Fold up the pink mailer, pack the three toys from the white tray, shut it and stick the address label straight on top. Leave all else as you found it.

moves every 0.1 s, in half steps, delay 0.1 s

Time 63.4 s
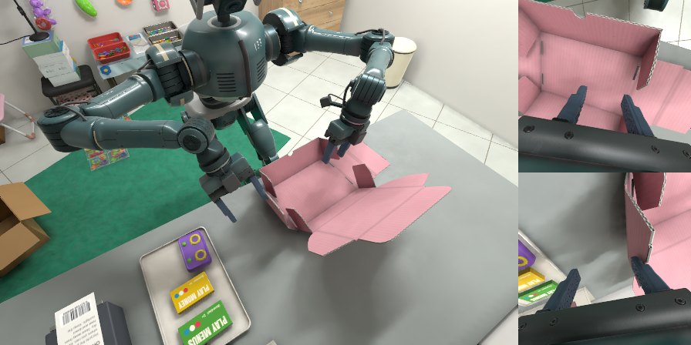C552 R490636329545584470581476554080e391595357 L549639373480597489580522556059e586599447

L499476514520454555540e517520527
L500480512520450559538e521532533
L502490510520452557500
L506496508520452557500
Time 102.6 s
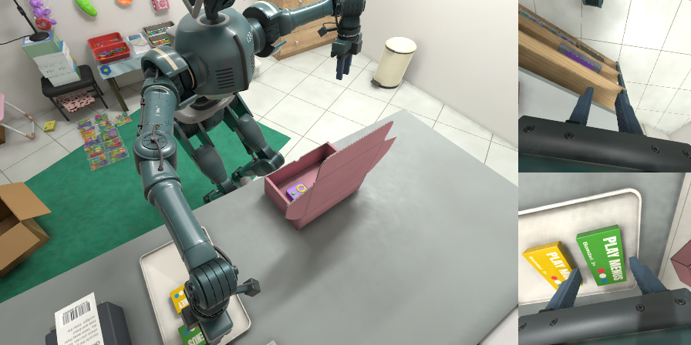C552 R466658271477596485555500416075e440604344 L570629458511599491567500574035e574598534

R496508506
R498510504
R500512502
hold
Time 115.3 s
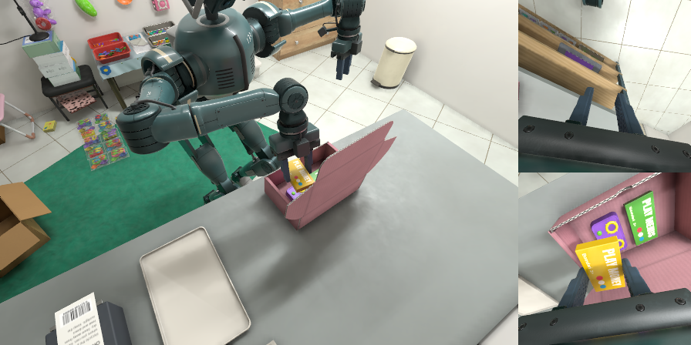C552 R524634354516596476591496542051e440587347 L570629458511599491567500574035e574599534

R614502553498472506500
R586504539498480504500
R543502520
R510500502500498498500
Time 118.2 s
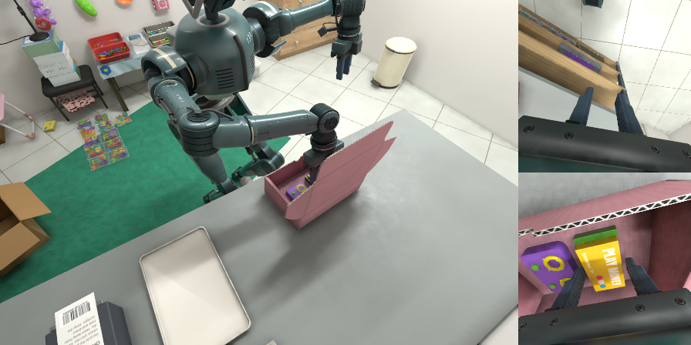C552 R545659364516596478582500557064e464597353 L570629459511599491567500574035e574599534

R500454500
R502410500
R502388500
R500396502
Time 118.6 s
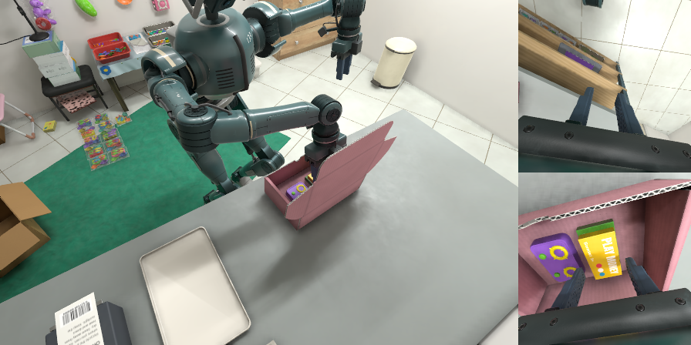C552 R545649364516596477582500557064e464593354 L570629458511599491567500574035e574599534

R498436502
R500478500
hold
hold
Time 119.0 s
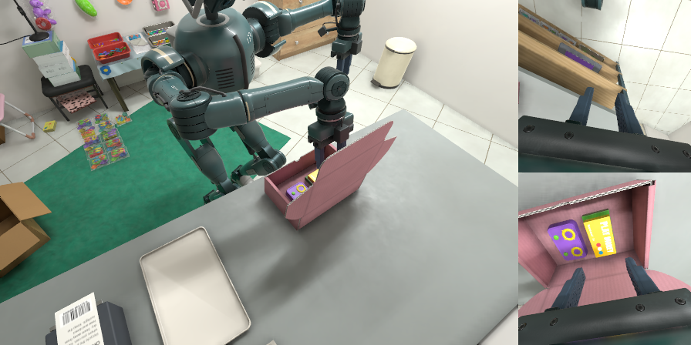C552 R545635364516596478582500557064e463586356 L570629459511599491567500574035e574599534

hold
hold
B501500495
B502501481
B503503463
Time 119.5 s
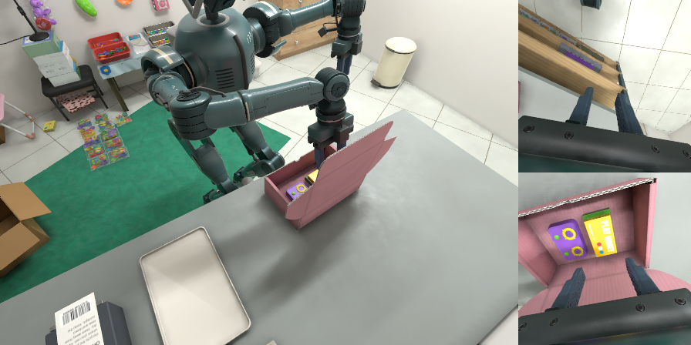C552 R544635363515596477583500556064e463586355 L570629457511599490568500574035e574599533

B504504447
B505504441
B505503444
B504503455
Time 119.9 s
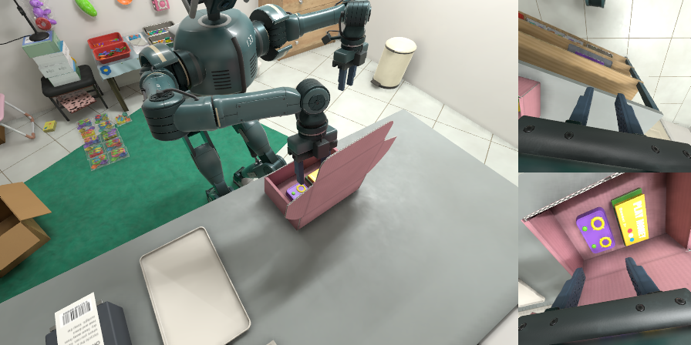C552 R529635350512596475590500543064e449586355 L569629440509599489578500563035e584599516

B502502473
hold
R500498502
hold
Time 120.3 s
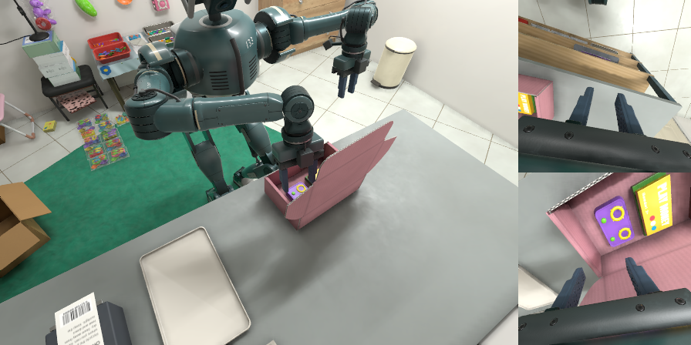C552 R521635346510596475593500537064e440586356 L568629432508599489582500557035e589599504

hold
hold
R478480499512520494516 L507496468500476510540
R456460498526540489500 L515492437501450520540
R448444490533550487500 L519488423501438522540
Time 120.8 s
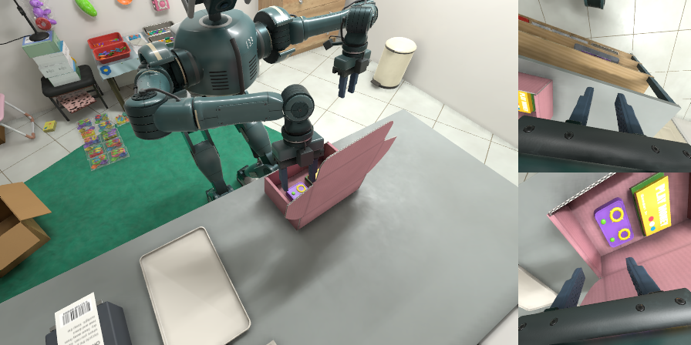C552 R520633346510597477595498532070e439586356 L568629430506599489578502562035e589598503

R455436486531550485500 L521482425501438522535
R463430479529550485500 L527474427499438522500
R467430471529550485500 L529466427497438520500
R475436465529550487500 L533460427497438520500e492478450
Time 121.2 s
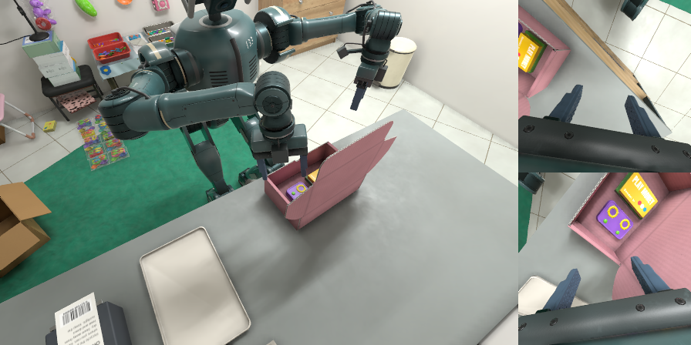C552 R510620343516599494599484494080e429584354 L573625414494599490542512590072e589596489

R484442461529550487500 L535454429497438520500e488472447
R490456456528550489500 L535452427499438520500
R496468452528552493500 L533450423499438522500
R502482450528552497500 L527454415501440524500
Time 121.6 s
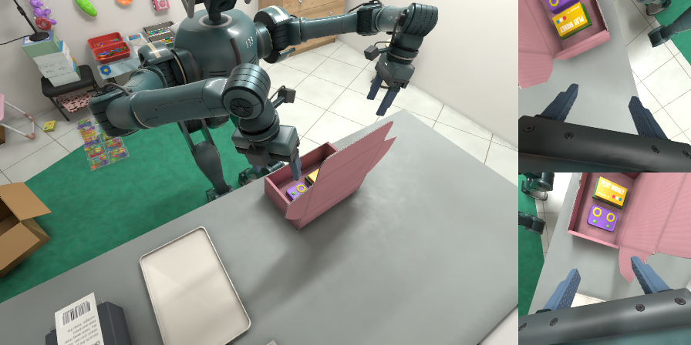C552 R506608335526596508587480455080e426582354 L579616399484597484496515599080e586591477

R508496452528552499500 L520464411503442524500
R508512454526548501500 L510480408505446524500
R510520458522544505500 L502492408507450522500
R509518470516534505500 L499500430507466516500
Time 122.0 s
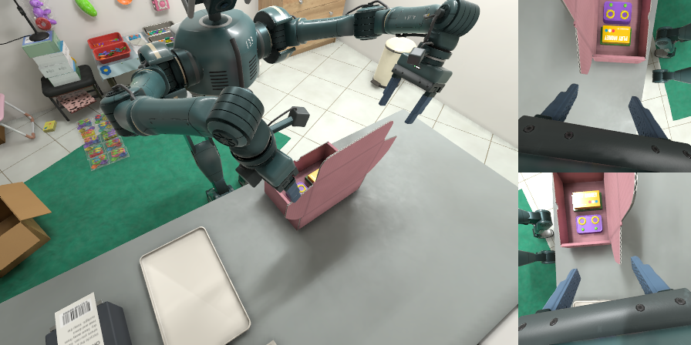C552 R507606326531594516567490426080e432583355 L583608383476595479458509590080e579586459

R505510486 L497502468504484508500
L500500494
hold
hold
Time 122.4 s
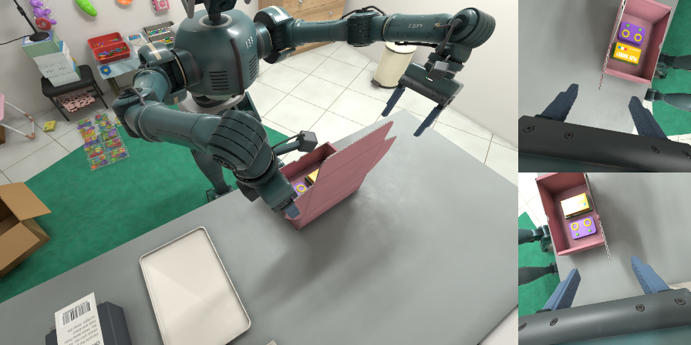C552 R508609321532593519552499414080e436584356 L583608372470593477439500579080e572585448

hold
R508512498500496500460 L498514494498502498460
R516526497500490500460 L494528488498504498460
R518536501500492500460 L492538488500504500460
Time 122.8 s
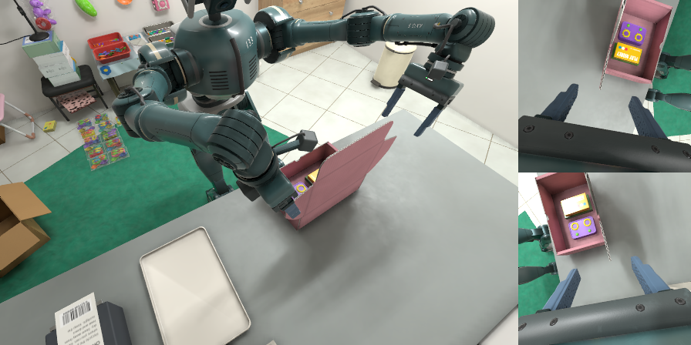C552 R508609321532593519553499415080e437584356 L583609371471593476440501580078e572586448

R514538505500496500460 L488536490500502500460
R512536506500500500460 L488534492500500500460
R512532506500500500460 L488532492500500500460
R508522504500500500460 L494522496500500500460
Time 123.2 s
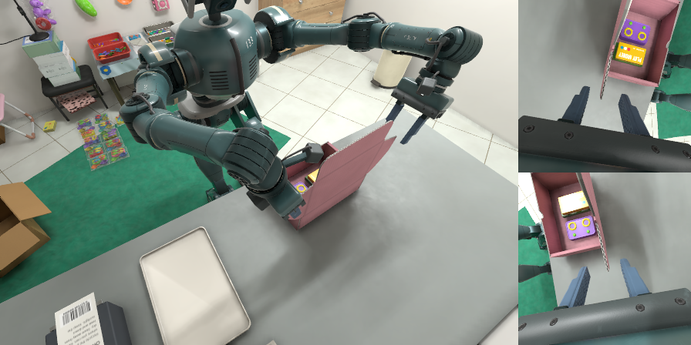C552 R512617321531593520556499417044e438588355 L581616369471593477441502581042e574590449

R502508502500500500465 L498508498500500500467
hold
hold
hold
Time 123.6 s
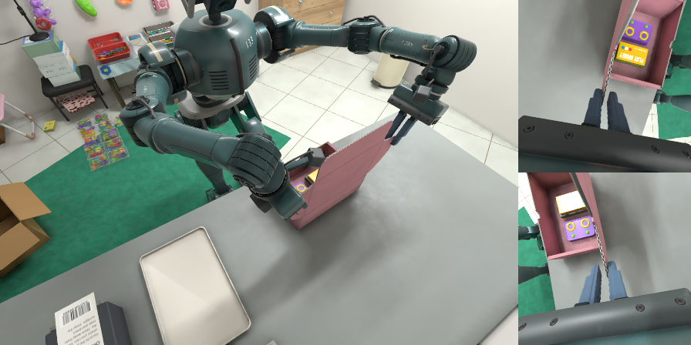C552 R513620322531593520556499417008e438589354 L580619368471593477441502581006e574591449

hold
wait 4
R500500502
hold
hold
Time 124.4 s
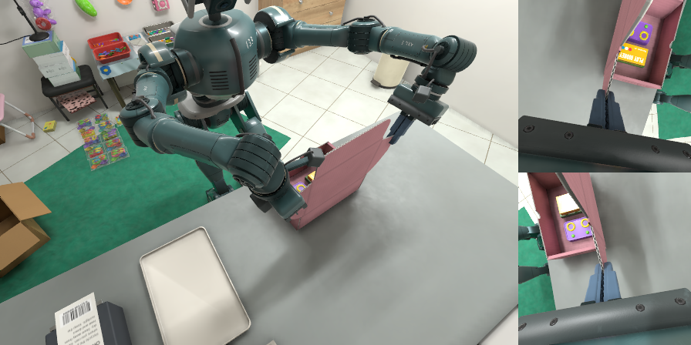C552 R513620322531593520556499417002e438589354 L580619368471593477441502581002e574591449

R502500500
R500500502498504498500 L498500502500496500500
R496500512496522496500 L490500510496478500500
R491502524494542494500e418492487 L481502517494458498500
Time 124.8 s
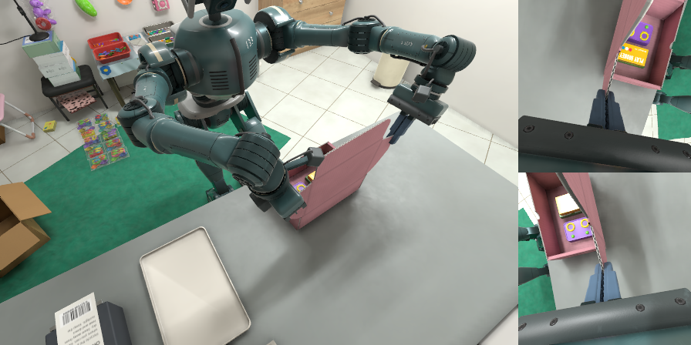C552 R513620322532593519553499415002e437589354 L580619369472593476439502579002e574591449

R489502532494554492500 L473502521492446500500
R489502536496560492500 L469504521492440500500
R495502534498562494500 L469502517494438502500
R501502532500564494500 L469502513498438504500e509484536
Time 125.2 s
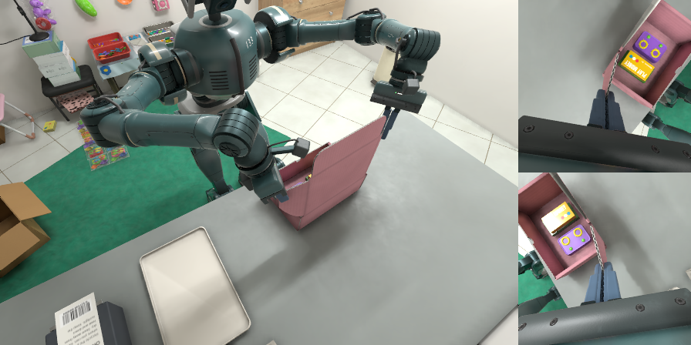C552 R510620329541591500516493401002e420588352 L575619373487591461413508548002e583592464

R505502530502564496500 L470502507498440506500e501478520
R507500530502564496500 L468502505498440506500
R509500530504564496500 L468502501500438506500
R513500529504562496500 L468502497500440506500
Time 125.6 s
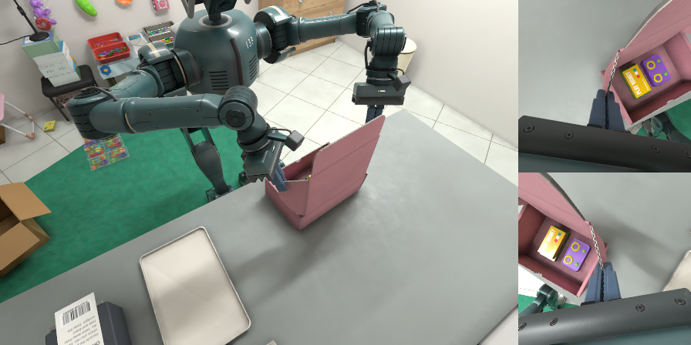C552 R510621335539590482468495405002e414584354 L569620375503590456400506504002e584589470

R517500525502562494500 L470502495498440506500
R519500525500562494500e537468514 L470502493496440506500
R521500525500562492500e543464518 L470504491496438504500
R519502523498562492500 L470504491494440504500
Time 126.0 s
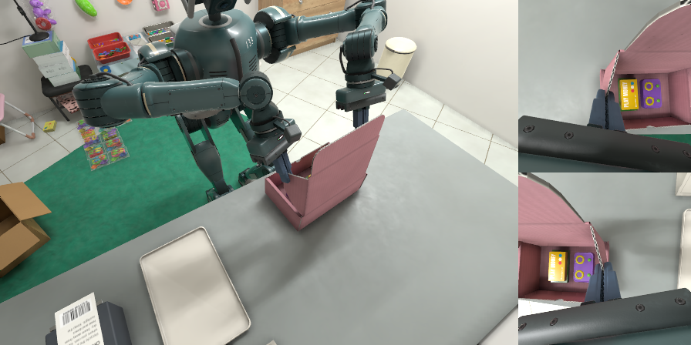C552 R513621341531589467429498429002e420578356 L563620374520589458408502460002e581584466

R509510522488544488500 L474512501486458497500
R495518524477520481500 L479522513474482487500
R485524523469502479500 L481528523469496481500
R485528523469498479500 L483530525471500481500
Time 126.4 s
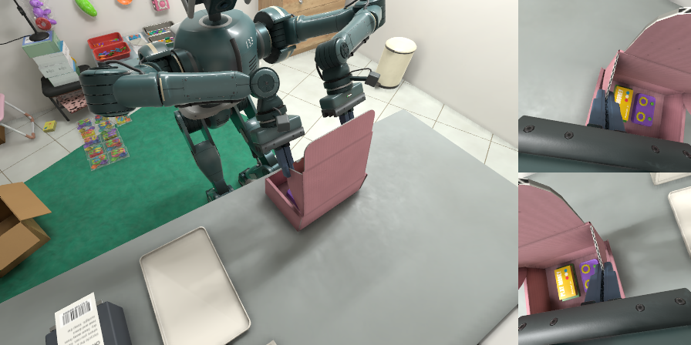C552 R514624346531580449414502450002e424573358 L558623375536580452421499438002e579581463

R485532521467498479500 L485534523471502479500
R485534519467498479500 L487536522469504477500
R487534518467498481500 L489538520471504479500e510522504
R487534516467498481500 L489538518471504479500
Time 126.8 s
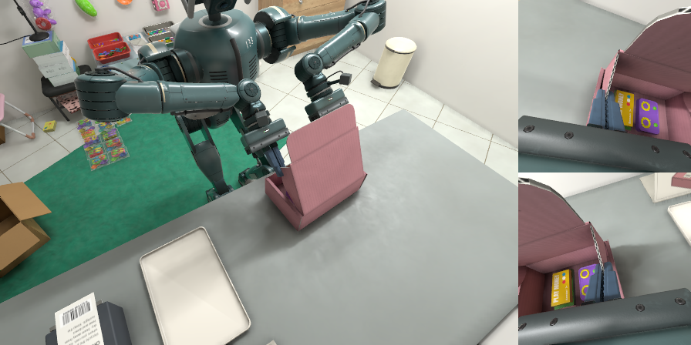C552 R511631350544560433415503447002e421575357 L555629380548559435420498440002e582585467

R494524512476498487500 L492528512481504485500
R498510504490498496500 L496514506492502496500
hold
hold
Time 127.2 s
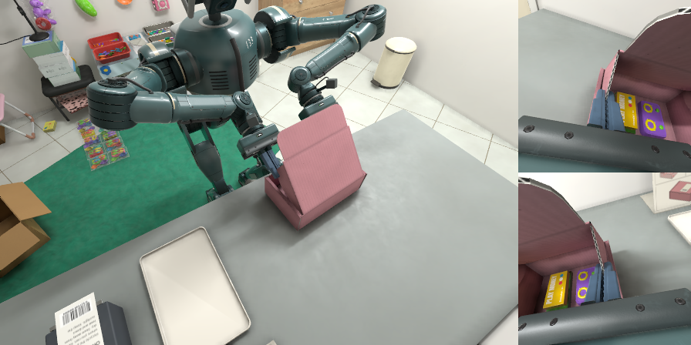C552 R509635352549546426416502446002e424579356 L554633382552545427419498441002e583589466

L498504500502500502540
L498504500502500502540
L500500498502502500540
L502498498502502500540
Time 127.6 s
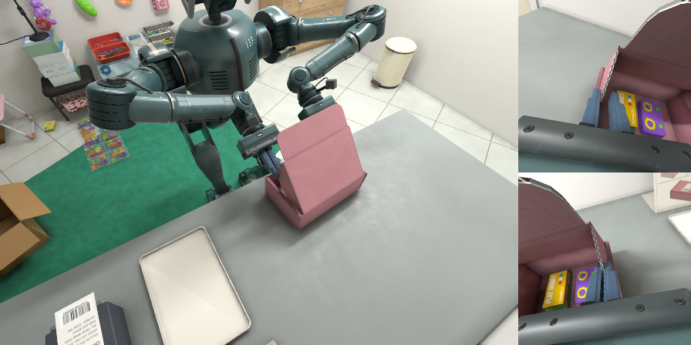C552 R509635352549547426416502446002e424579356 L553634382551546427419498441019e583590466

L502498498500500500540
L502500500500500500540
L500500500500500500539
hold
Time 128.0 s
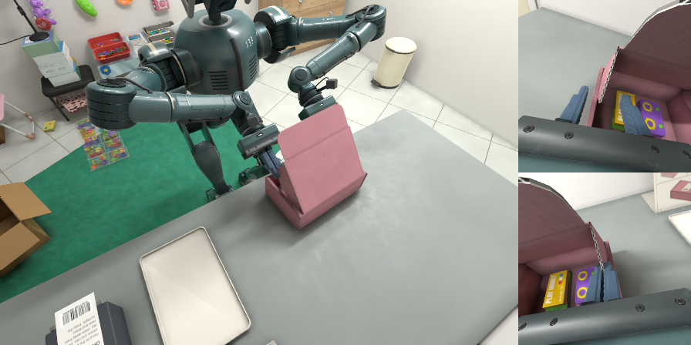C552 R509635352549547426416502446002e424579356 L554634382551546427419498442055e583589466

hold
hold
hold
L489490518
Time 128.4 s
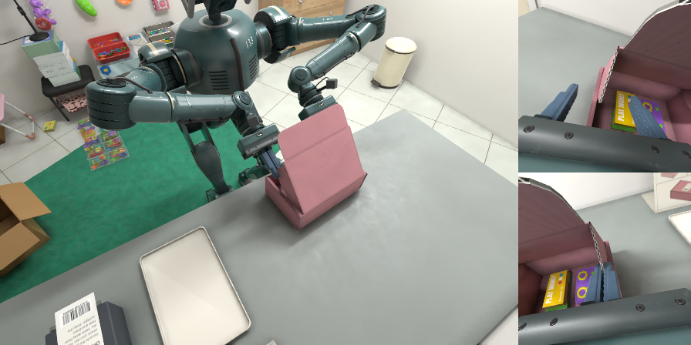C552 R509635352549547426416502446002e424579356 L554634382551546427419498442080e583589466

L472474539
L474450541518510499500e495454530
L487430527544522498500
L489412516556534496500
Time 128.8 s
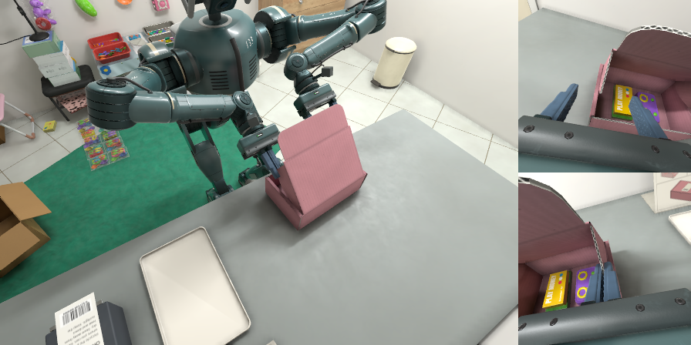C552 R509635352549547426416502446002e424579356 L550627389548552429416504446080e583585469

L480402509554544498500
L466398505548550498500
L452398498542556496500
L443408484534560489500
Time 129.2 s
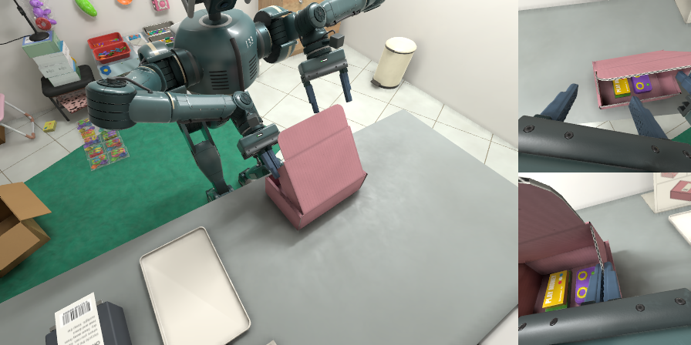C552 R509635352549547426416502446002e424579356 L544606391529576442404522480080e580572477

L439422470529564485500
L448446452525564481500
L459468436525562477500e455482428
L477494423527560475500e447490416
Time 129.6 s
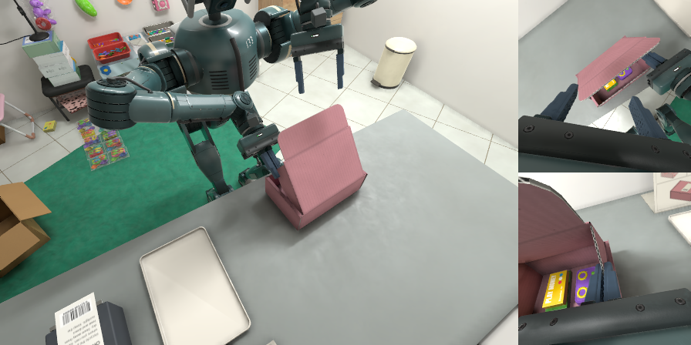C552 R509635352549547426416502446002e424579356 L533591383514585449410532529080e572566468

L493516414531556473500
L512532408535552471500
L524542407539548472500
L523534433529532479500
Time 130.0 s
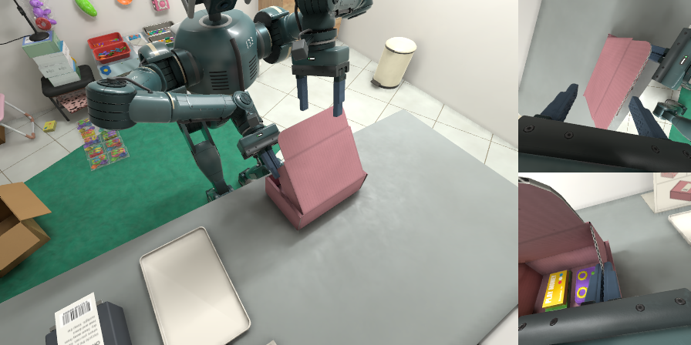C552 R509635352549547426416502446002e424579356 L532595365514593467437534569080e560566449

L513518471512514490500
L506504494
hold
R500500500500500498500
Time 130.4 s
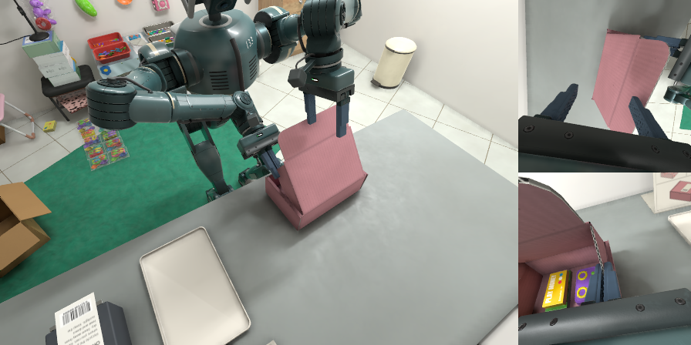C552 R509635352549547426416502446002e424579356 L534598359517595474447531579080e551569439

L496508508500500500500
L487518520
L483528527
L481532529
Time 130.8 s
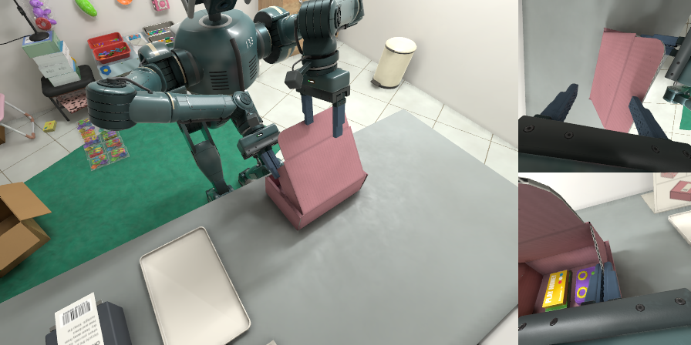C552 R509635352549547426416502446002e424579356 L532601361517595474447531579080e553569440

L483536525
L485542519
L489546514
L494548508
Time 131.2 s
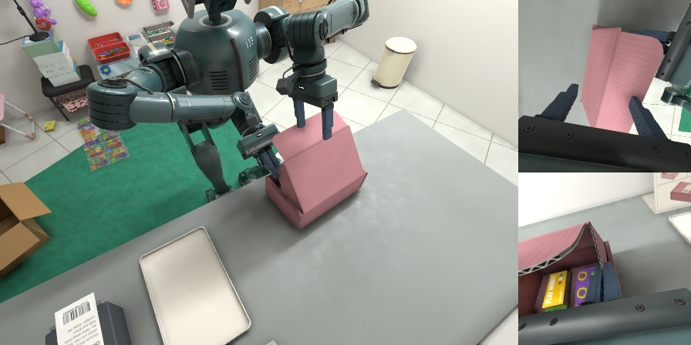C552 R509635352550545426416502445002e424579356 L529608366517595474446532578080e558570442

L498548504
L502550498
L502530498
L498498502
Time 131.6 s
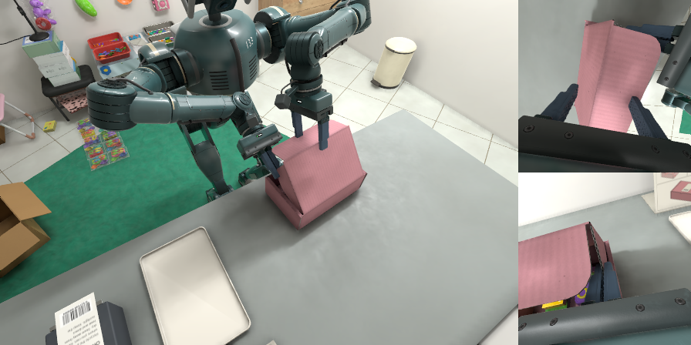C552 R509635352549546426416502445002e424579355 L529617366517595474446531578080e560574442

L496474506
L496466506
L498474504
L498488502
